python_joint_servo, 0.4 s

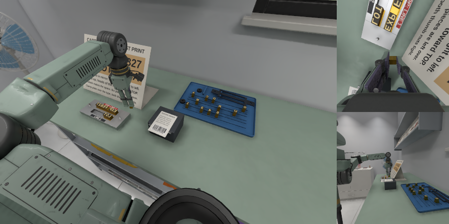R joints -94 107 82 96 72 95 67, 594 354 913, 0 0 -100, 95 32 0, 17. Torso joints 589. Base. Head 21 46. Camera 231 28 1319, 64 24 -73, 35 -94 0
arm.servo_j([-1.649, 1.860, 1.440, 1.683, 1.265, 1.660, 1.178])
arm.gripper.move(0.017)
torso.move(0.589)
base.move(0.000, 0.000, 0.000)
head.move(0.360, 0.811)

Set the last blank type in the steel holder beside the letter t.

arm.servo_j([-1.756, 1.798, 1.435, 1.543, 1.348, 1.705, 1.764])
arm.gripper.move(0.012)
